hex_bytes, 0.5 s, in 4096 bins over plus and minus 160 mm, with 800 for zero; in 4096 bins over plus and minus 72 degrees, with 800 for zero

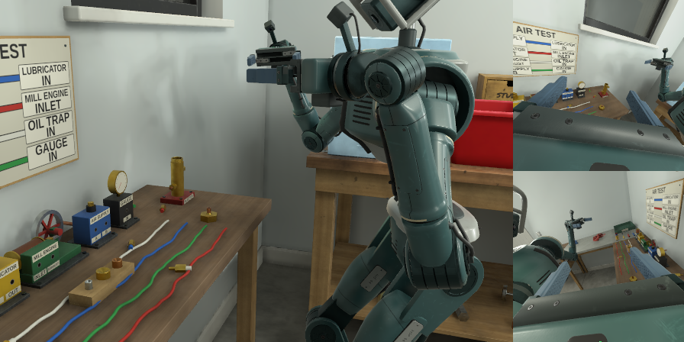R 44 72 1360, -16 7 -98, -98 10 16, 110. L 43 65 812, -66 7 75, 75 2 66, 110. Base. Camera 438, 1 27 96, 100 -2 0

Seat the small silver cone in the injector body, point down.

8008008008008008000008008008008008008000009D4B3566E
